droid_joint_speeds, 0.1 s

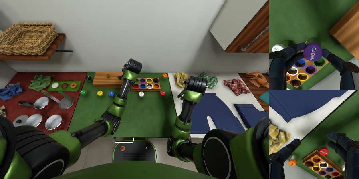R joints 14 2 136 -16 -95 -160, 461 -339 952, 10 0 -99, -76 64 -8, 59, tips 0 -39 146, 12 37 147, -12 37 147. L joints -26 24 100 -36 -100 -132, 581 47 924, 0 1 -100, 81 59 0, 33, tips 0 24 145, 12 -25 146, -12 -26 146. Torso joints 573. Base. Head 0 57. Camera 103 -1 1565, 54 0 -84, 0 -100 0

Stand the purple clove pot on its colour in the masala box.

[0.00, 0.00, 0.00, 0.00, 0.00, 0.00, 0.53, 0.000, 0.000, 0.000, 0.000, 0.000, 0.000, 0.000, 0.000, 0.000, -0.08, 0.22, -0.35, 0.24, 0.33, -0.31, 0.86, 0.000, 0.000, 0.000, 0.000, 0.000, 0.000, 0.000, 0.000, 0.000, 0.000, 0.000, 0.000, 0.00, 0.00, 0.00]
